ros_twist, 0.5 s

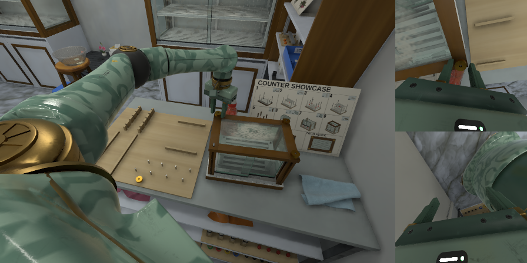R -9 -254 641, 1 0 -100, -32 95 -1, 110. L 544 382 1072, -1 0 -100, -13 99 0, 36. Base. Camera 87 56 1516, 51 49 -71, 69 -72 0

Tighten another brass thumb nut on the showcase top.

right_twist: {linear: {x: 0.000, y: 0.000, z: 0.000}, angular: {x: 0.00, y: 0.00, z: 0.00}}
right_gripper: {position: 0.110}
left_twist: {linear: {x: 0.001, y: 0.000, z: 0.001}, angular: {x: 0.01, y: -0.02, z: 2.11}}
left_gripper: {position: 0.036}
cmd_vel: {linear: {x: 0.000, y: 0.000}, angular: {z: 0.000}}
